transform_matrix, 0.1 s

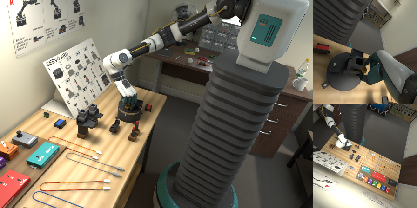R 298 -449 96, 0 1 -100, 5 100 1, 14, tips 14 26 124, 17 67 126, 7 45 65, -10 42 57, -22 41 52. Base. Camera 1099 76 758, -76 -35 -55, -51 84 17
matrix: -0.999 0.052 -0.001 0.298 0.052 0.999 0.006 -0.449 0.001 0.006 -1.000 0.096; gripper: 0.014; thumb: 0.014 0.026 0.124; index: 0.017 0.067 0.126; middle: 0.007 0.045 0.065; ring: -0.010 0.042 0.057; little: -0.022 0.041 0.052
base: 0.000 0.000 0.000

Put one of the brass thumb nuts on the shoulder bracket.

matrix: -0.999 0.052 0.001 0.298 0.052 0.999 0.006 -0.449 0.000 0.006 -1.000 0.096; gripper: 0.010; thumb: 0.001 0.031 0.124; index: 0.029 0.063 0.126; middle: 0.007 0.045 0.066; ring: -0.010 0.042 0.059; little: -0.022 0.040 0.053
base: 0.000 0.000 0.001
